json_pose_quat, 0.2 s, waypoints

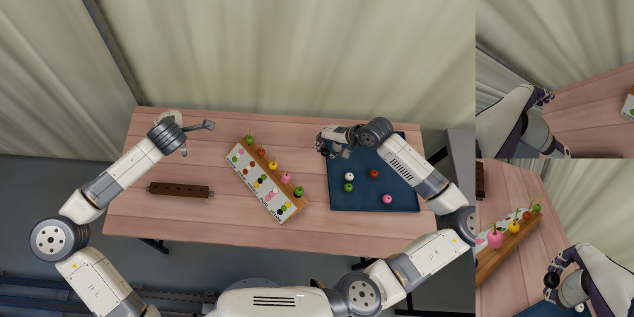R 507 -365 167, -13 7 -99, 89 46 -9, 24, tips 15 26 124, 24 65 126, 7 65 125, -10 43 56, -22 42 51. L 615 91 306, 0 0 -100, -100 0 0, 96, tips 15 12 123, 21 -106 124, 4 -106 125, -13 -107 122, -28 -104 102. Base. Camera 128 25 1151, 40 -9 -91, -25 -97 -2
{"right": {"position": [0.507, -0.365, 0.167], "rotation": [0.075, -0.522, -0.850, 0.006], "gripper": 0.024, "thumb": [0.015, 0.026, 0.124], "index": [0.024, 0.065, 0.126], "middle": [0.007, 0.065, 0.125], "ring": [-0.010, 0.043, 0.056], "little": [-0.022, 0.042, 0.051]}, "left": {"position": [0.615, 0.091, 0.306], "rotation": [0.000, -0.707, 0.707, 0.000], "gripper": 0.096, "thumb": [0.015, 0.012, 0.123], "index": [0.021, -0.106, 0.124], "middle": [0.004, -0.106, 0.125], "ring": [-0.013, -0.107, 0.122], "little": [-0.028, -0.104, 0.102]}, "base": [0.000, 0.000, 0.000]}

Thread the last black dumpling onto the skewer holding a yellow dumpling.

{"right": {"position": [0.514, -0.317, 0.184], "rotation": [0.074, -0.450, -0.890, 0.012], "gripper": 0.009, "thumb": [0.016, 0.036, 0.122], "index": [0.023, 0.060, 0.124], "middle": [0.006, 0.061, 0.124], "ring": [-0.010, 0.042, 0.056], "little": [-0.021, 0.041, 0.051]}}
